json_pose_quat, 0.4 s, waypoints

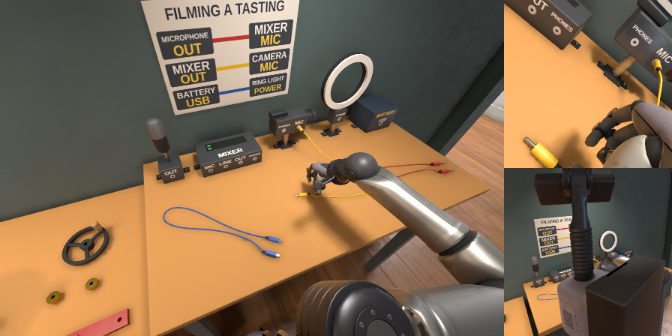R 322 -451 44, 7 12 -99, 89 -46 0, 12, tips 15 22 91, 15 57 91, 6 36 62, -9 34 55. Base. Head -38 46. Camera 112 -52 550, 55 -43 -72, -62 -78 0
{"arm": {"position": [0.322, -0.451, 0.044], "rotation": [0.036, -0.854, -0.516, -0.062], "gripper": 0.012, "thumb": [0.015, 0.022, 0.091], "index": [0.015, 0.057, 0.091], "middle": [0.006, 0.036, 0.062], "ring": [-0.009, 0.034, 0.055]}, "base": [0.000, 0.000, 0.000], "head": [-0.668, 0.800]}

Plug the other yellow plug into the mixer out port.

{"arm": {"position": [0.333, -0.436, -0.001], "rotation": [0.035, -0.852, -0.520, -0.059], "gripper": 0.005, "thumb": [0.015, 0.026, 0.090], "index": [0.015, 0.053, 0.091]}, "head": [-0.667, 0.799]}
